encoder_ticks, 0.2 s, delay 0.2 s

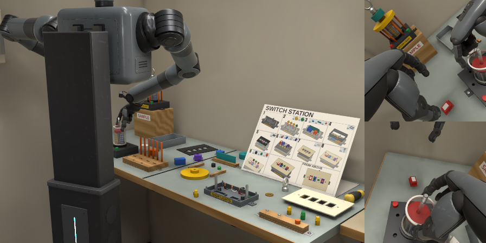R joints 65 6 -93 68 57 -28 51, 491 243 129, -28 21 -94, 71 70 -5, 35, tips 17 12 123, 27 81 125, 6 45 64, -14 43 56. L joints 27 95 -57 113 83 -21 1, 513 381 219, 0 -1 -100, -88 47 0, 40, tips 17 -7 123, 27 -85 125, 6 -43 74, -13 -40 67. Torso joints 894. Base. Camera -1151 -834 581, 89 41 -21, 42 -91 -1
2787,2119,987,2817,2698,1735,2632,35,17,12,123,27,81,125,6,45,64,-14,43,56,2352,3127,1397,3336,2992,1806,2058,40,17,-7,123,27,-85,125,6,-43,74,-13,-40,67,894,0,0,2048

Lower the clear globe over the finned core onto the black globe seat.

2782,2111,984,2815,2658,1723,2657,20,19,23,123,26,70,124,6,45,64,-14,43,56,2351,3127,1397,3336,2992,1806,2059,40,17,-7,123,27,-84,125,6,-43,75,-13,-40,66,894,0,0,2048
